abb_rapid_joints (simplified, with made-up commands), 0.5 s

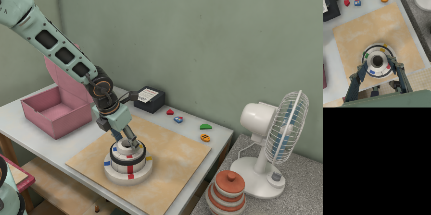R joints -25 7 -18 136 15 18 -20, 438 66 134, 34 8 -94, 24 -97 0, 67. Torso joints 400. Camera 98 -525 711, 53 65 -54, 79 -61 5
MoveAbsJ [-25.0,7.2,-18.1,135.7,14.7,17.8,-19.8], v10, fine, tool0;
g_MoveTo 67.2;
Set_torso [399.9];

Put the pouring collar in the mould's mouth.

MoveAbsJ [-25.0,7.1,-18.0,135.8,14.8,17.8,-19.8], v10, fine, tool0;
g_MoveTo 86.3;
